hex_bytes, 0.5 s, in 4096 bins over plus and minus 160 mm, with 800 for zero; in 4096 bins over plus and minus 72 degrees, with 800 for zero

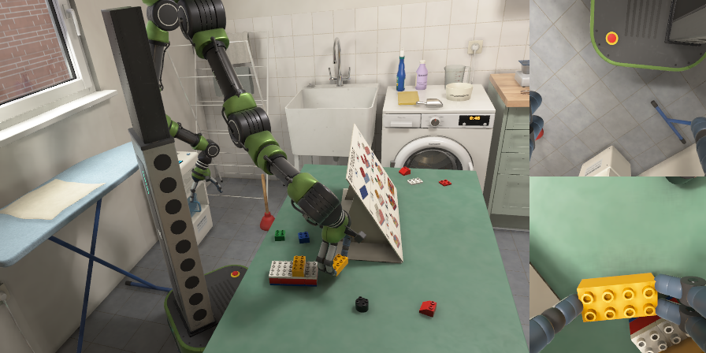R 120 699 848, 0 100 0, -63 0 -78, 57, tips 0 -37 139, 12 38 141, -12 38 141. L -387 905 1691, 4 100 1, -89 4 -46, 126, tips 0 75 145, 12 -74 147, -12 -74 147. Base. Camera 1627, -5 44 89, 99 11 0

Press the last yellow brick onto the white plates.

75C99E61166A986471A9580080080080080880D80080280C800800800800800800000800800800800800800800800800800800800
